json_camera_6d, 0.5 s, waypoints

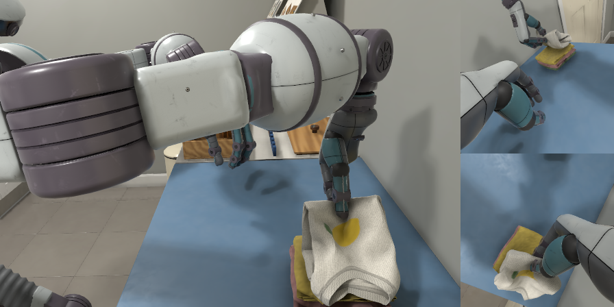R 185 92 647, -3 95 -32, 9 32 94, 0, tips 21 45 154, 29 65 155, 6 65 153. L -8 13 892, 3 97 23, -85 -10 52, 20, tips 21 -37 153, 30 -78 154, 6 -78 154. Base. Camera 479, -5 -93 -37
{"right": {"position": [0.185, 0.092, 0.647], "rotation": [-0.995, 0.001, 0.099, 0.094, 0.325, 0.941], "gripper": 0.000, "thumb": [0.021, 0.045, 0.154], "index": [0.029, 0.065, 0.155], "middle": [0.006, 0.065, 0.153]}, "left": {"position": [-0.008, 0.013, 0.892], "rotation": [-0.529, 0.205, -0.823, -0.848, -0.096, 0.521], "gripper": 0.020, "thumb": [0.021, -0.037, 0.153], "index": [0.030, -0.078, 0.154], "middle": [0.006, -0.078, 0.154]}, "base": [0.000, 0.000, 0.000]}

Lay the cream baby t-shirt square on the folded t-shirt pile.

{"right": {"position": [0.187, 0.110, 0.681], "rotation": [-0.995, -0.001, 0.102, 0.094, 0.384, 0.919], "gripper": 0.000, "thumb": [0.024, 0.072, 0.144], "index": [0.029, 0.047, 0.149], "middle": [0.007, 0.059, 0.151]}, "left": {"position": [-0.009, 0.012, 0.892], "rotation": [-0.519, 0.205, -0.830, -0.855, -0.097, 0.510], "gripper": 0.020, "thumb": [0.022, -0.037, 0.153], "index": [0.030, -0.078, 0.154], "middle": [0.006, -0.078, 0.154]}, "base": [-0.001, 0.001, 0.000]}
